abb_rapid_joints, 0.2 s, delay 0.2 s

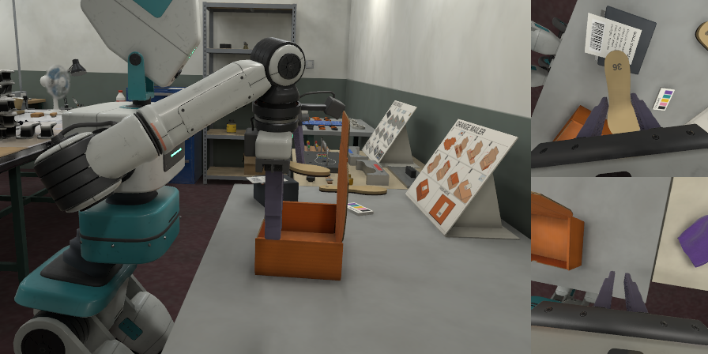R joints 116 72 -86 97 -68 113 -147, 395 -381 171, 0 17 -98, -2 -98 -17, 21. L joints 136 63 -115 110 -66 87 0, 425 277 145, 15 -14 -98, 71 70 1, 52. Torso joints 209. Base. Camera 418 -1122 421, -5 97 -22, 100 6 2
T_ROB_R: MoveAbsJ [115.6,72.3,-85.6,96.5,-68.3,112.6,-147.1], vmax, fine, tool0;
T_ROB_R: g_MoveTo 21.4;
T_ROB_L: MoveAbsJ [136.4,63.0,-114.9,110.5,-65.8,87.3,-0.5], vmax, fine, tool0;
T_ROB_L: g_MoveTo 52.1;
Set_torso [209.0];
Set_base [0.0,0.0,0.0];

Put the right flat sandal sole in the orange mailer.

T_ROB_R: MoveAbsJ [115.6,72.4,-85.6,96.6,-68.4,112.5,-147.1], vmax, fine, tool0;
T_ROB_L: MoveAbsJ [132.2,49.3,-111.0,110.0,-60.2,80.7,-4.6], vmax, fine, tool0;
T_ROB_L: g_MoveTo 37.6;
Set_base [-0.1,-0.1,0.0];
